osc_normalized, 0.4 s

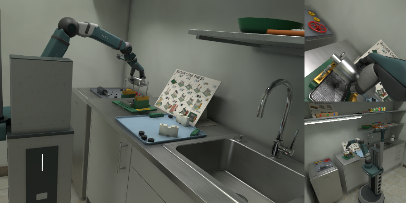R 173 -594 1079, 0 0 -100, 16 -99 0, 40, tips 15 17 124, 21 73 125, 4 73 126. Base. Camera -1246 135 1371, 83 -50 -25, -49 -86 12

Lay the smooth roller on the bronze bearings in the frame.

[-0.003, 0.002, -0.249, 0.000, 0.000, 0.000, 0.47, 0.000, 0.000, 0.000, -0.003, -0.007, -0.001, 0.000, 0.000, 0.000, 0.000, 0.000, 0.000]
